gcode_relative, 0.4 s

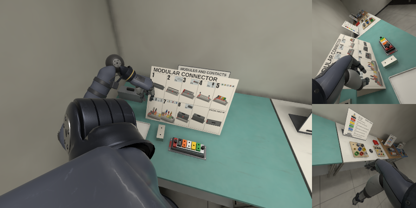R 407 -364 337, 0 0 -100, 100 0 0, 96, tips 15 -12 123, 21 106 124, 4 106 125, -13 107 122, -28 104 102. L 288 474 171, 10 -5 -99, -79 60 -11, 5, tips 15 -32 124, 15 -62 126, 7 -42 73, -10 -40 66, -21 -39 59. Base. Head 59 49. Camera 90 67 648, 34 56 -75, 85 -52 0

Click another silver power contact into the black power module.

T2 G91 G1 X-2.7 Y97.2 Z-11.0 A-3.5 B1.6 C20.8 S5.9
T2 M100 (middle) 0.2 -0.9 1.0
